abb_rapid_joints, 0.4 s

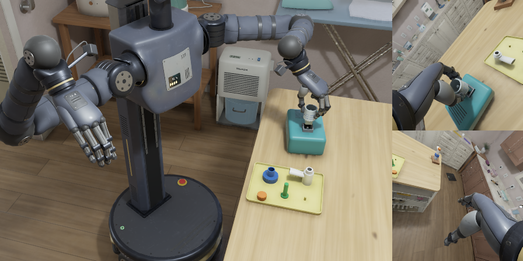R joints 14 89 43 103 93 -110 13, 355 -497 350, 0 0 -100, 100 0 0, 96, tips 15 -12 123, 21 106 124, 4 106 125, -13 107 122, -28 104 102. L joints 88 51 -75 120 59 -93 73, 522 193 148, 0 1 -100, -99 -15 0, 31, tips 15 -24 124, 24 -69 125, 6 -70 125, -10 -42 56, -22 -42 51. Torso joints 627. Base. Camera 1016 -874 966, -53 57 -62, 73 68 -1
T_ROB_R: MoveAbsJ [13.7,88.8,43.1,102.6,93.4,-109.6,12.5], vmax, fine, tool0;
T_ROB_R: g_MoveTo 96.0;
T_ROB_R: Set_thumb [14.9,-12.0,123.1];
T_ROB_R: Set_index [21.1,105.6,124.2];
T_ROB_R: Set_middle [3.9,106.3,125.3];
T_ROB_R: Set_ring [-12.6,106.7,121.6];
T_ROB_R: Set_little [-28.2,104.3,102.2];
T_ROB_L: MoveAbsJ [88.0,50.7,-74.9,120.2,59.4,-93.4,73.5], vmax, fine, tool0;
T_ROB_L: g_MoveTo 31.3;
T_ROB_L: Set_thumb [15.0,-23.6,124.1];
T_ROB_L: Set_index [23.7,-69.4,125.1];
T_ROB_L: Set_middle [6.0,-70.4,125.1];
T_ROB_L: Set_ring [-9.8,-42.0,56.2];
T_ROB_L: Set_little [-21.8,-41.7,50.7];
Set_torso [626.6];
Set_base [0.0,0.0,0.0];

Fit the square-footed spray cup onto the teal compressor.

T_ROB_L: MoveAbsJ [85.6,51.3,-75.9,121.1,56.5,-91.4,74.2], vmax, fine, tool0;
T_ROB_L: g_MoveTo 16.3;
T_ROB_L: Set_thumb [16.3,-40.6,120.0];
T_ROB_L: Set_index [22.6,-60.7,123.1];
T_ROB_L: Set_middle [5.8,-61.7,122.3];
T_ROB_L: Set_ring [-9.9,-41.9,56.4];
T_ROB_L: Set_little [-21.2,-41.4,50.9];
Set_base [0.1,0.0,0.0];
